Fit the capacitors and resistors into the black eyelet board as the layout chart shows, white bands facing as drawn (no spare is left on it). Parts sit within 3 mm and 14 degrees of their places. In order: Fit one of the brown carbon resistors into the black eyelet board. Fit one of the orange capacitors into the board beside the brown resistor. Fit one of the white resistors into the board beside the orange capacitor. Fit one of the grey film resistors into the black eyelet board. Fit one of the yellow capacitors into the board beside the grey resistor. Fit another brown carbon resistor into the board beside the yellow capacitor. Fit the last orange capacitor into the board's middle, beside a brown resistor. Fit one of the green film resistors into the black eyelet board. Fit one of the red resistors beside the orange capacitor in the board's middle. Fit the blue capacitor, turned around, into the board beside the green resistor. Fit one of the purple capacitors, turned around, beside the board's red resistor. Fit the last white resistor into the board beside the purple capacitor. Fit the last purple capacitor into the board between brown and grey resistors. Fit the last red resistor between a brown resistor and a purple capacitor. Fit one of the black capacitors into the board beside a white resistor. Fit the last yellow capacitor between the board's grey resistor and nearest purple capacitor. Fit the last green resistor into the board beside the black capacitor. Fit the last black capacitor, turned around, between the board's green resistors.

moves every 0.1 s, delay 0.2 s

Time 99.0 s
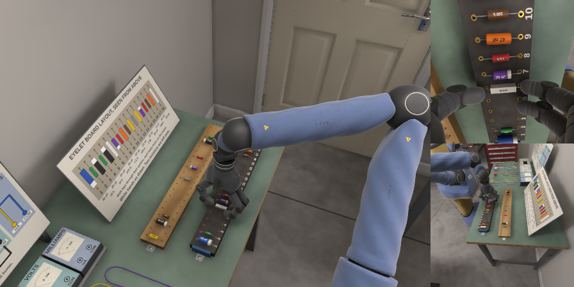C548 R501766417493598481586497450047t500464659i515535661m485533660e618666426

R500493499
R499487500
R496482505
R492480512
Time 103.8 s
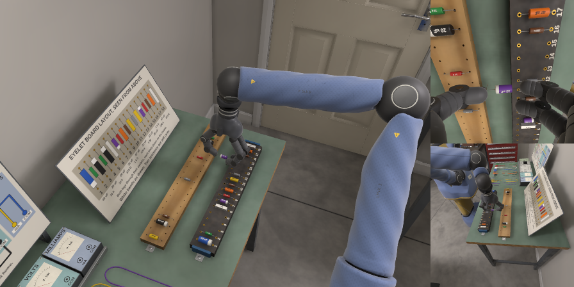C548 R509755460491598481587499450042t500467659i515534660m485530659e616656419

R515513499e506503500
R505510499e501506505
R502504499e499503504
Re498501502
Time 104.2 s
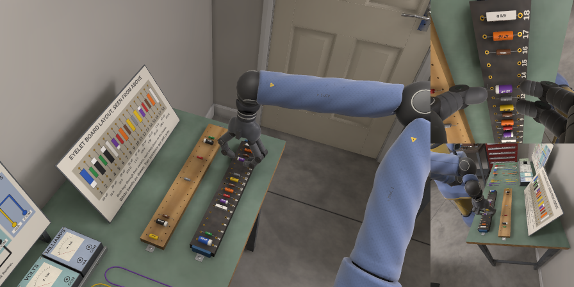C548 R519760461492598481587498450042t500467659i515534660m485530659e620656417

hold
hold
hold
R500501499
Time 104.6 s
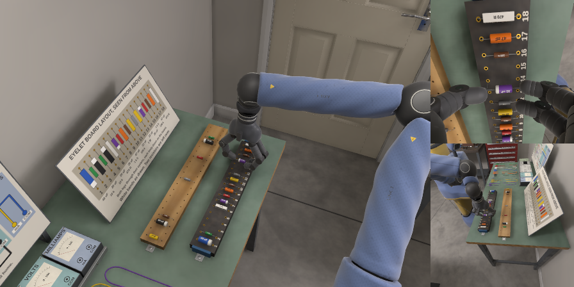C548 R519761461492598481587497450042t500467659i515534660m485530659e620656417

R500504499
R501504499
R501503499
R500502499500500500500
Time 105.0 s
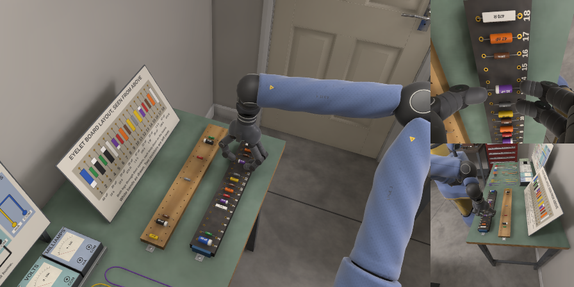C548 R519763461492598481587497450042t500467659i515534660m485530659e620657418

R500502499
R500503499
R501503499
R501502499
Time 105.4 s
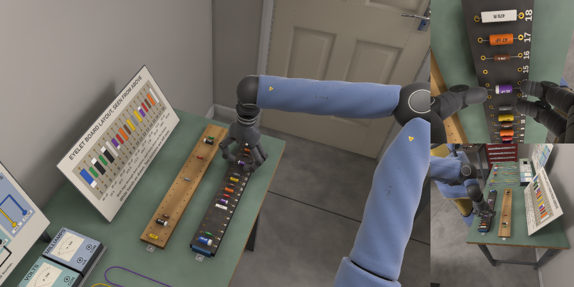C548 R519764461493598481587497450042t500467659i515534660m485530659e620658419

R500501499
hold
hold
hold
